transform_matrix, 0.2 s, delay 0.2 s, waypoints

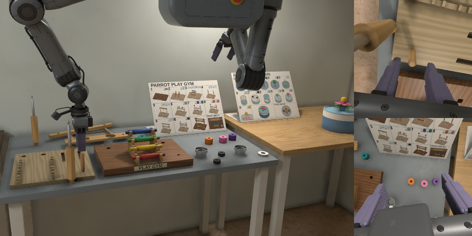R 408 -257 435, 47 17 -87, 34 -94 0, 94. L 183 423 124, 0 0 -100, 100 6 0, 42. Base. Camera -1145 481 615, 91 -30 -28, -31 -95 3
right matrix: 0.814 0.342 0.470 0.408 0.297 -0.940 0.169 -0.257 0.500 0.002 -0.866 0.435; gripper: 0.094
left matrix: -0.058 0.998 0.000 0.183 0.998 0.058 0.001 0.423 0.001 0.000 -1.000 0.124; gripper: 0.042
base: 0.000 0.000 0.000

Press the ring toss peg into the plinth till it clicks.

right matrix: 0.815 0.339 0.470 0.409 0.294 -0.941 0.168 -0.257 0.499 0.001 -0.867 0.435
left matrix: -0.061 0.998 0.002 0.183 0.998 0.060 0.009 0.420 0.009 0.003 -1.000 0.083
